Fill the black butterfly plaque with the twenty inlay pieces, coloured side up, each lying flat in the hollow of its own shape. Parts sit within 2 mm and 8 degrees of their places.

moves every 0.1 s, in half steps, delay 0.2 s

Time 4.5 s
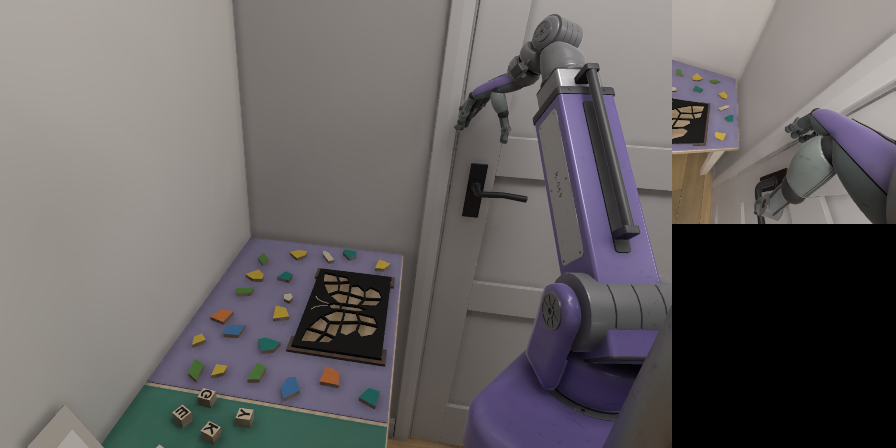C528 R581566487500600500435500576093t515490622i521603619m504605623r487605619l472601598e602532450

hold
R500496500
R500486500e500486500
R500472500e500472500
R502458500e500458500
R502450500e500450500
R500440500e500442500
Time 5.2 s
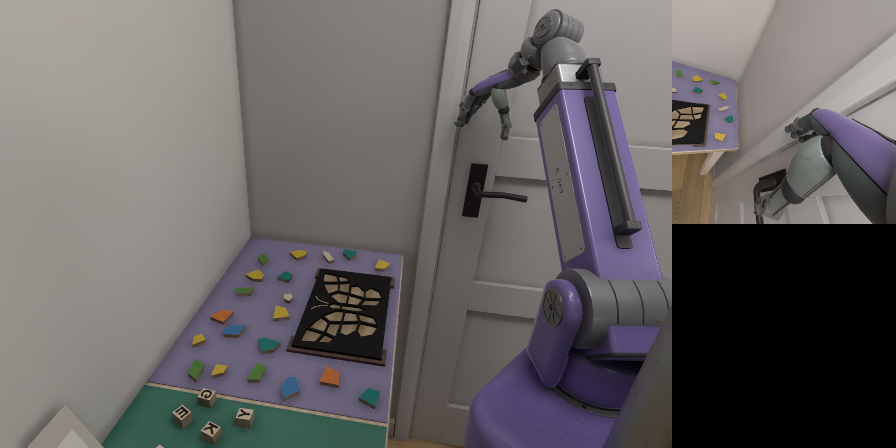C528 R581563487500600500435500576093t515490622i521603619m504605623r487605619l472601598e602529450

R500442500e500444500
R500454500e498456502
R500460500e500460500
R500454500e500454500
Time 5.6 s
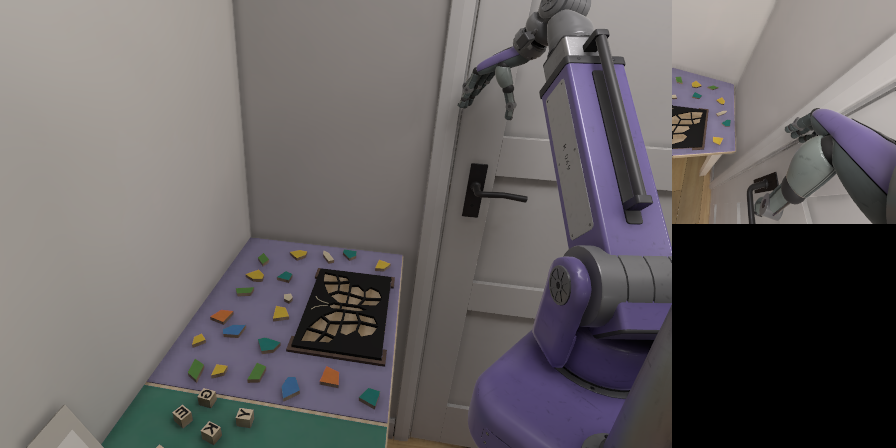C528 R581552487500600500435500576093t515490622i521603619m504605623r487605619l472601598e602518450

R500452500e500452500
R500452500e500452500
R500452500e500452500
R502450500e500450500
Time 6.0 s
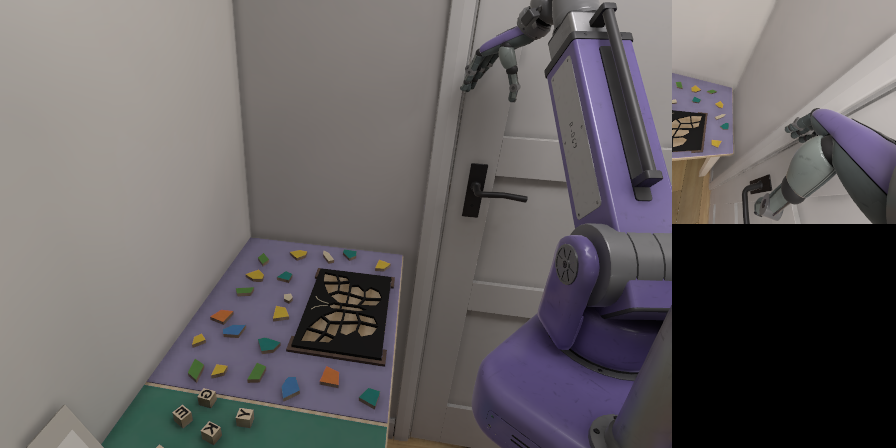C528 R581543487500600500435500576093t515490622i521603619m504605623r487605619l472601598e602509450

R502450500e500450500
R500456500e502456500
R500466500e498466500
R500482500
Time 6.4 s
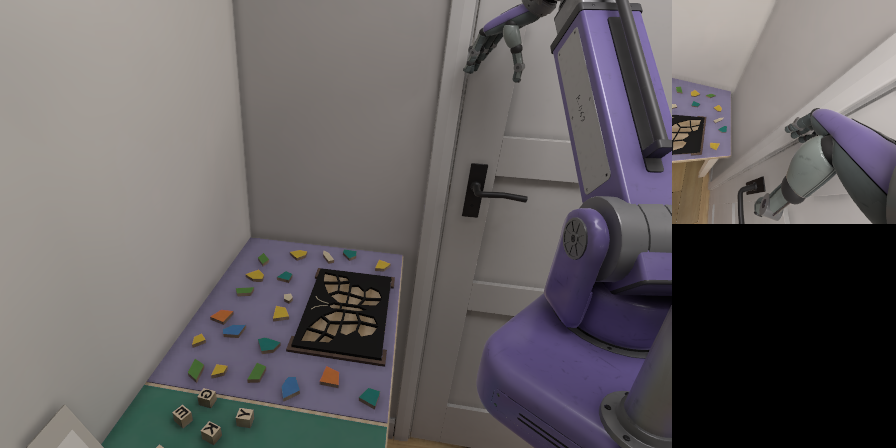C528 R582533487500600500435500576093t515490622i521603619m504605623r487605619l472601598e602499450

hold
hold
hold
hold
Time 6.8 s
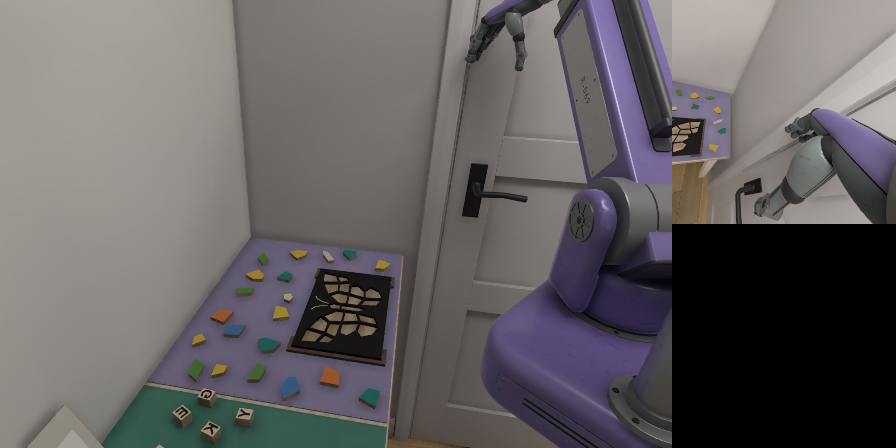C528 R581529487500600500435500576093t515490622i521603619m504605623r487605619l472601598e602495450

hold
Ri499500500m500494501r500499500
Ri497500500m500474499r500482503l500494503
Ri495500500m501447484r501452496l501474507
Rm502442468r502437475l507445495
Ri497500500m502459466r503447462l509441475
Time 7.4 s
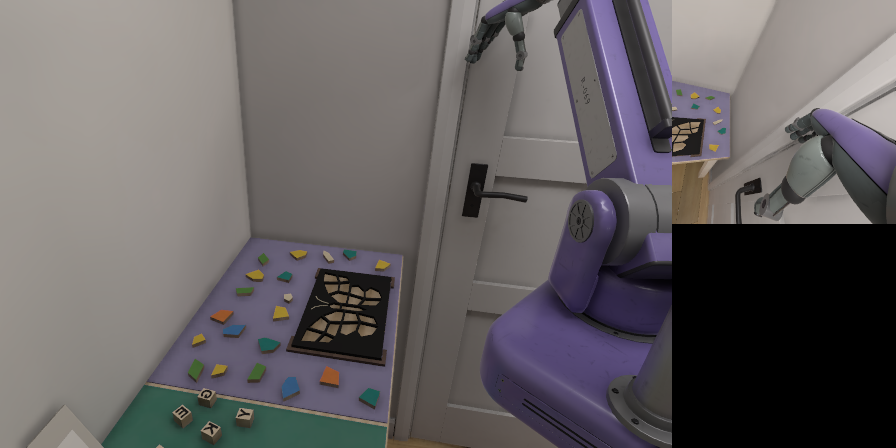C528 R581529487500600500435500576093t515490622i520603619m504597624r487601620l472600599e602495450

Rr503471463l508458467
Rr501491482l504484477
Rm500498497r501498494l503496489
R498500498t500502500i500499501r500499495l502499495
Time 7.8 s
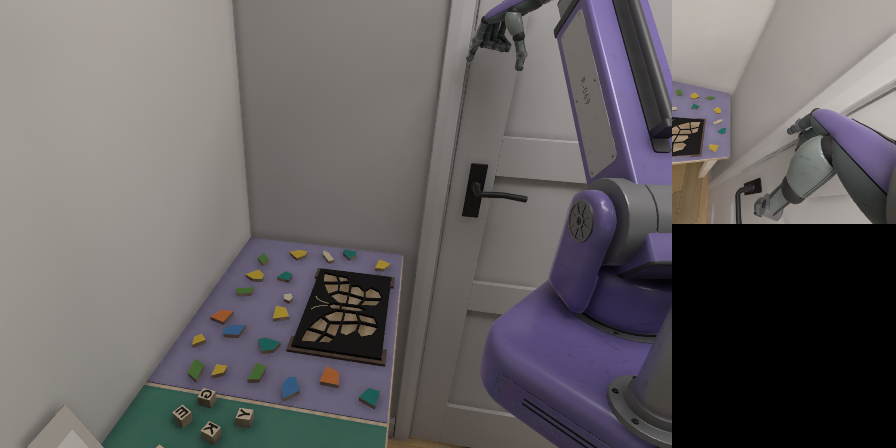C528 R581529487500600500435500576065t515490622i516603619m506538590r490534588l479537583e602495450

R487502498500496500500t500505500i500496501m500499499
R473506499500490500500t500509500i500493502
R447518498500480500500t500510500i500491503
R422528496500472500500t500510499i500493502
